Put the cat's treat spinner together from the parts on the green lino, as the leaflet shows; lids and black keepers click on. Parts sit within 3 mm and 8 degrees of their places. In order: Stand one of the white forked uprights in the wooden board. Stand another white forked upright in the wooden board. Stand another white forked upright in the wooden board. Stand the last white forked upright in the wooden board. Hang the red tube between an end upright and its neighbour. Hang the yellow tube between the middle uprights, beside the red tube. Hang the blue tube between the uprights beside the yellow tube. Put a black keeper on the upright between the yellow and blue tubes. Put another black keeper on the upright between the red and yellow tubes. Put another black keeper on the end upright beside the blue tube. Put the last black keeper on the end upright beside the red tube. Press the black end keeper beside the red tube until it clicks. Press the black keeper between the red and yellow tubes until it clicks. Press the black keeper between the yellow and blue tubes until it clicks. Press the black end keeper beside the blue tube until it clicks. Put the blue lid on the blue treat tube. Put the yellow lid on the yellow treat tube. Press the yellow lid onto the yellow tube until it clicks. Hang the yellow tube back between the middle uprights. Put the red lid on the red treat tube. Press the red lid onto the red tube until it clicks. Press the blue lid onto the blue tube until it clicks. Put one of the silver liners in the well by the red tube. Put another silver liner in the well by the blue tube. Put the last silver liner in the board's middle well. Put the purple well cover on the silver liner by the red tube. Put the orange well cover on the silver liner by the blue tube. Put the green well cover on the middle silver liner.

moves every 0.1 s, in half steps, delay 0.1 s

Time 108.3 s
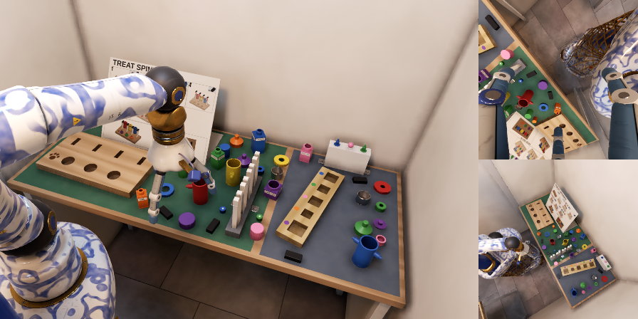C541 R476643380500600500401500489142t500418647i571541647m429541647e422570321

hold
R510508510500502500500t500506500i495497500m505497500
R527520524500506500500t500512500i490494500m510494500
R548534544500514500500i490494500m510494500
R567544559500524498500t500509499i491495499m509495499e549482591
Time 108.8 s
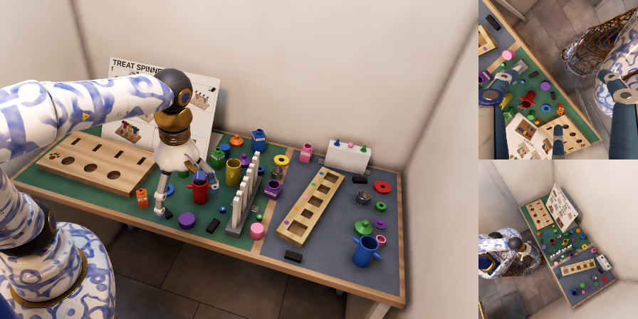C541 R481648385499600500400499494127t500428647i562536647m438536647e426568329

R579550569502532498500t500506500i491495500m509495500e585506570
R585556576502536498500t500506500i490495500m510495500e614534545
R589562578502536498500t500506500i490494500m510494500
R587562580502534498500t500507500i490494500m510494500
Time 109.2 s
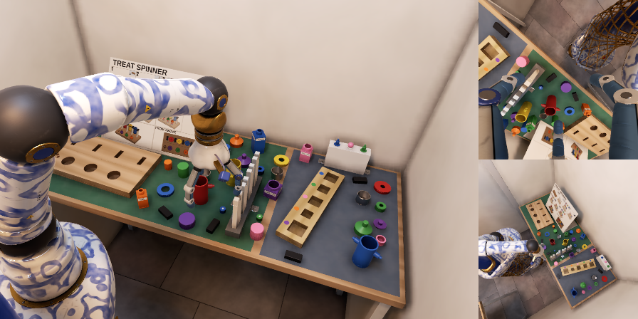C541 R498659399499600499402499517106t500436647i551530647m449530647e448573341

R575558568502528498500t500507500i490494500m510494500
R555554549502518498500t500508500i490494500m510494500
R532542531501510496500t500508500i490494500m510494500
R515524514t500509500i490494500m510494500
